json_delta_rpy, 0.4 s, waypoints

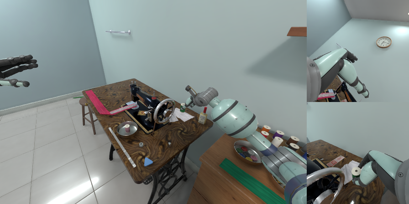R 614 -421 1056, 45 33 -83, 59 -81 0, 13, tips 15 27 124, 15 66 125, 7 44 63, -10 43 56. L 599 184 1343, 6 -100 2, -92 -6 -39, 96, tips 15 12 123, 21 -106 124, 4 -106 125, -13 -107 122. Camera 133 -34 1451, 79 -32 -52, -37 -93 0

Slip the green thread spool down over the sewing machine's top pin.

{"right": {"position": {"x": 19.6, "y": 24.9, "z": 93.3}, "rotation": {"roll": -0.1, "pitch": 0.3, "yaw": -1.5}, "grip": 0.00, "thumb": {"thumb_x": 0.0, "thumb_y": 8.4, "thumb_z": -2.2}, "index": {"index_x": 1.3, "index_y": -8.8, "index_z": -2.1}, "middle": {"middle_x": 0.0, "middle_y": 0.4, "middle_z": -0.3}, "ring": {"ring_x": 0.0, "ring_y": 0.3, "ring_z": -0.4}}, "left": {"position": {"x": 0.3, "y": 0.3, "z": -0.2}, "rotation": {"roll": 0.0, "pitch": 0.0, "yaw": 0.1}}}
